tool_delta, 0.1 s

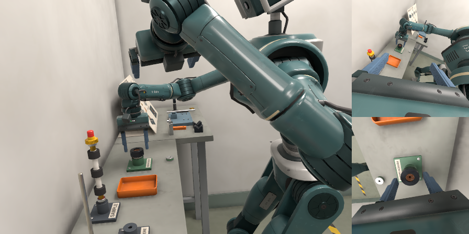R -175 365 953, 1 100 -2, -99 0 -17, 66. L -29 50 595, -16 48 86, 97 -9 23, 110. Base. Camera 441, -2 26 96, 100 8 0

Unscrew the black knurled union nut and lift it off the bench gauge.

R500500513500499515500 L500500500 B500500500
